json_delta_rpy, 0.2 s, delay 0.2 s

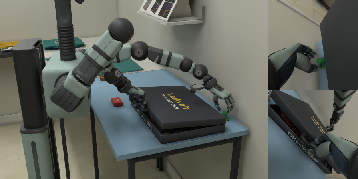R 340 11 882, 9 2 -100, 96 26 9, 1, tips 13 30 105, 18 44 105, 3 44 105, -11 43 103. L 728 8 851, 24 2 -97, -66 73 -15, 35, tips 12 -15 104, 18 -63 105, 3 -63 105, -11 -63 102. Base. Camera 256 -1296 1484, 5 93 -37, 100 -6 -2

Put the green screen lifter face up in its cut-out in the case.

{"right": {"grip": 0.00}, "left": {"position": {"x": 0.5, "y": 0.5, "z": -7.5}}}
